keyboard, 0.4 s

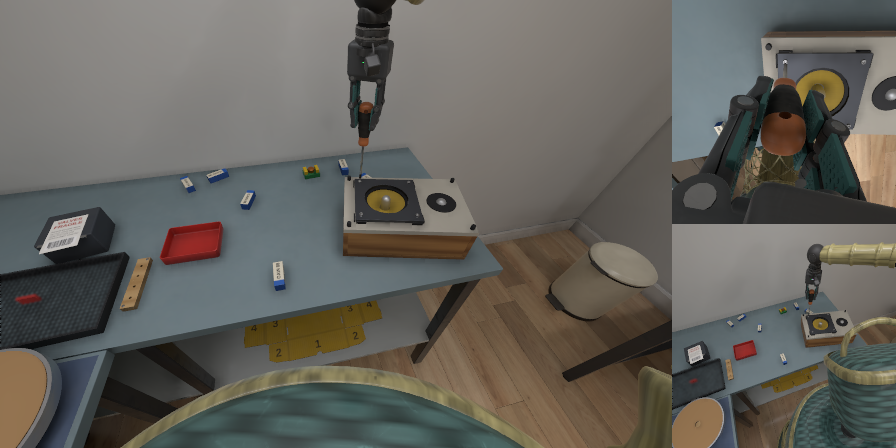R 68 268 602, 0 100 -1, 94 0 -33, 31. Base. Head 3 46. Camera 568, 0 72 70, 100 0 0

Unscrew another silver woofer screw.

> f11 x9
